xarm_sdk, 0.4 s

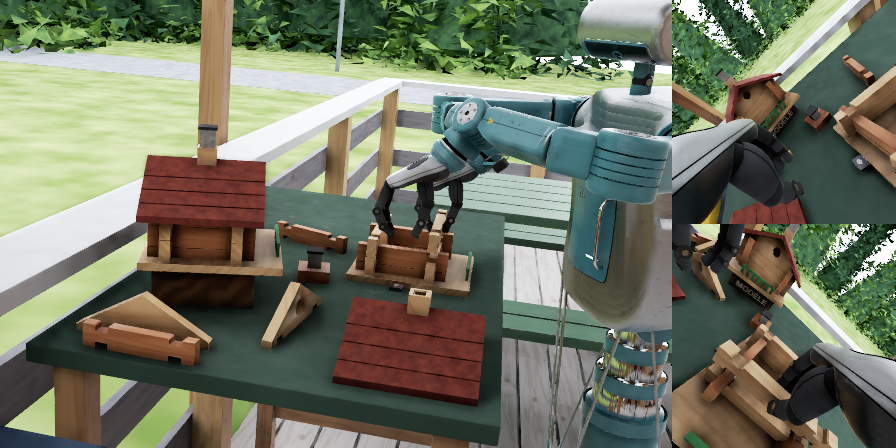R 447 -19 104, 0 1 -100, 96 -27 0, 13, tips 15 32 125, 21 59 126, 4 60 125. L 550 171 145, 1 0 -100, -98 20 -1, 28, tips 16 -25 125, 21 -68 125, 5 -68 125. Base. Camera 782 1443 497, -9 -96 -27, -99 7 8
right.set_servo_cartesian([446.7, -19.4, 104.1, -179.9, -0.5, 74.3])
right.set_gripper_position(119)
right.move_thumb(15.3, 31.5, 124.9)
right.move_index(20.8, 59.5, 126.0)
right.move_middle(3.8, 60.4, 125.2)
left.set_servo_cartesian([549.7, 170.7, 144.9, -179.6, 0.0, -101.4])
left.set_gripper_position(250)
left.move_thumb(15.6, -24.8, 124.8)
left.move_index(21.4, -68.1, 125.3)
left.move_middle(4.5, -68.0, 125.2)
base.move(0.0, 0.0, 0.0)

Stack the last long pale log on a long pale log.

right.set_servo_cartesian([446.2, -18.9, 100.5, -179.4, -0.2, 74.3])
right.set_gripper_position(4)
right.move_thumb(17.5, 44.4, 121.5)
right.move_index(20.3, 50.0, 122.7)
right.move_middle(4.0, 56.5, 124.2)
left.set_servo_cartesian([549.5, 170.7, 145.0, -179.6, 0.0, -101.4])
left.move_thumb(15.5, -24.3, 124.0)
left.move_index(21.3, -67.8, 125.2)
left.move_middle(4.5, -67.7, 125.2)
